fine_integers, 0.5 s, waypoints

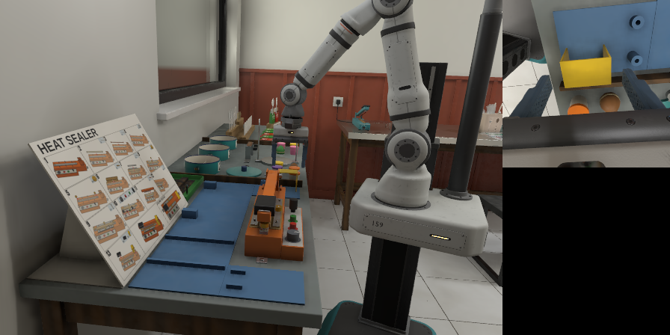R 67 -354 899, 0 -1 -100, 35 -94 1, 86. Base. Camera 1154 49 1201, -86 -43 -27, -45 89 3
6746,-35450,89927,30810,5592,7,8609,0,0,0

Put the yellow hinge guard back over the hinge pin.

6744,-35568,85996,30809,5739,14,8609,-4,0,-1
